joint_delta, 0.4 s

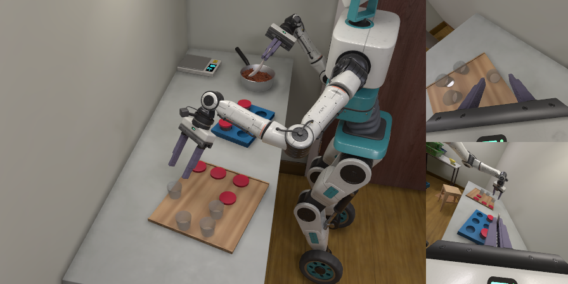R joints 16 4 6 122 -100 96 115, 414 -39 224, 18 95 -24, 91 -7 40, 3. L joints 36 67 -26 90 -141 89 68, 501 617 103, 26 49 -83, 88 -48 -1, 68. Torso joints 360. Base. Camera -12 1566 1091, 30 -72 -63, -92 -39 1

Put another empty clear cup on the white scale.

R500500500500500500500497 L536477493416461497511500
